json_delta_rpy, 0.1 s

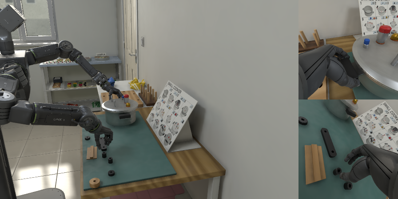R 398 -429 72, 0 0 -100, 86 51 0, 31, tips 12 18 105, 20 61 106, 5 61 105, -8 34 56, -17 33 50. L 614 58 91, -10 -63 -77, -99 16 0, 60, tips 13 -3 104, 18 -76 105, 4 -76 105, -11 -76 102, -23 -77 91. Base. Camera 184 -1386 624, 40 86 -33, 91 -42 0

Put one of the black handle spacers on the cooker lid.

{"right": {"position": {"x": 0.0, "y": -0.2, "z": -8.4}}, "left": {"grip": 0.56}}
